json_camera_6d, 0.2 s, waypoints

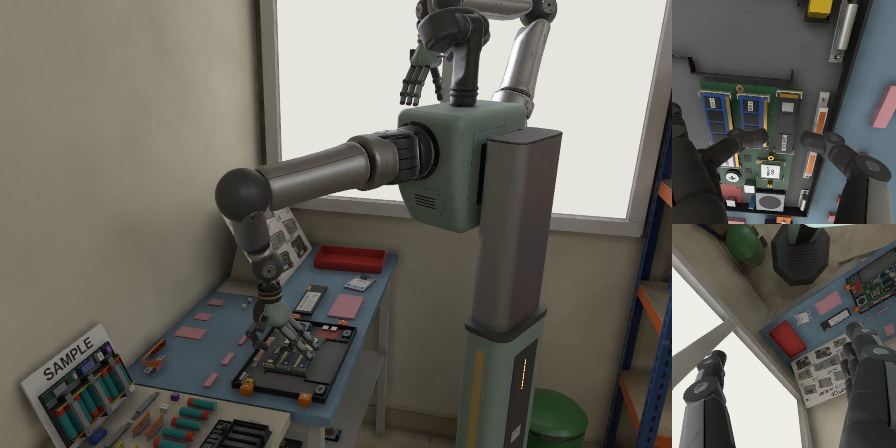R 255 -362 1575, 0 94 33, -70 24 -67, 126, tips 0 -75 145, 23 74 147, 0 74 147, -23 74 147. L -154 318 1375, 3 94 33, -96 -6 26, 31, tips 0 26 129, 23 -102 129, 0 -23 131, -23 -102 129. Base. Camera 790, 0 -94 -34
{"right": {"position": [0.255, -0.362, 1.575], "rotation": [0.710, 0.236, -0.663, -0.704, 0.236, -0.670], "gripper": 0.126, "thumb": [0.000, -0.075, 0.145], "index": [0.023, 0.074, 0.147], "middle": [0.000, 0.074, 0.147], "ring": [-0.023, 0.074, 0.147]}, "left": {"position": [-0.154, 0.318, 1.375], "rotation": [-0.264, 0.327, -0.908, -0.964, -0.058, 0.259], "gripper": 0.031, "thumb": [0.000, 0.026, 0.129], "index": [0.023, -0.102, 0.129], "middle": [0.000, -0.023, 0.131], "ring": [-0.023, -0.102, 0.129]}, "base": [0.000, 0.000, 0.000]}

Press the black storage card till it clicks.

{"right": {"position": [0.255, -0.362, 1.575], "rotation": [0.710, 0.235, -0.664, -0.704, 0.235, -0.670], "gripper": 0.126, "thumb": [0.000, -0.075, 0.145], "index": [0.023, 0.074, 0.147], "middle": [0.000, 0.074, 0.147], "ring": [-0.023, 0.074, 0.147]}, "left": {"position": [-0.154, 0.319, 1.375], "rotation": [-0.264, 0.327, -0.908, -0.964, -0.058, 0.260], "gripper": 0.026, "thumb": [0.000, 0.022, 0.129], "index": [0.023, -0.102, 0.129], "middle": [0.000, -0.020, 0.131], "ring": [-0.023, -0.102, 0.129]}, "base": [0.000, 0.000, 0.000]}
